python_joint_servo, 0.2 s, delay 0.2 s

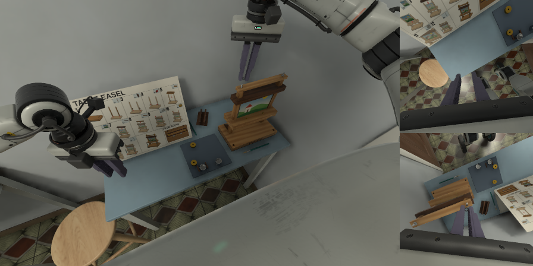R joints 91 52 -73 82 -92 107 -121, 516 -353 1057, 1 0 -100, 50 87 0, 10. L joints 75 37 -79 113 -100 97 52, 401 129 926, 0 0 -100, -38 -92 0, 30. Torso joints 393. Base. Head -23 53. Camera 139 -29 1354, 56 -24 -80, -39 -92 0
right.servo_j([1.588, 0.911, -1.276, 1.425, -1.614, 1.874, -2.110])
right.gripper.move(0.010)
left.servo_j([1.310, 0.642, -1.373, 1.973, -1.748, 1.689, 0.907])
left.gripper.move(0.030)
torso.move(0.393)
base.move(0.000, 0.000, 0.000)
head.move(-0.400, 0.919)

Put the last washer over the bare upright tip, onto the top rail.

right.servo_j([1.573, 0.920, -1.276, 1.447, -1.606, 1.869, -2.095])
right.gripper.move(0.008)
